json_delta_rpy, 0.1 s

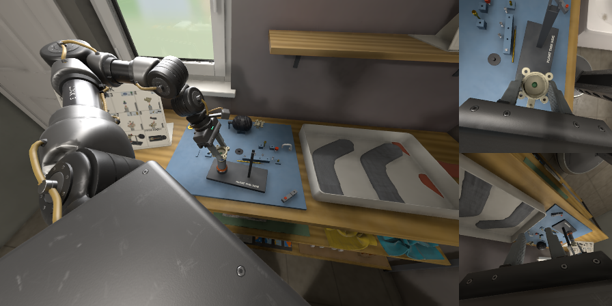R 538 -245 1099, 6 55 -83, -99 11 0, 38. L 372 318 971, 19 -40 -90, -90 -43 0, 47. Base. Head 41 50. Camera 106 49 1401, 49 42 -76, 65 -76 0

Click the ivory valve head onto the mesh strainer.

{"left": {"position": {"x": -0.7, "y": 0.6, "z": -0.7}, "grip": 0.34}, "base": {"forward": 0.1, "left": 0.0, "turn_left": 0.0}}
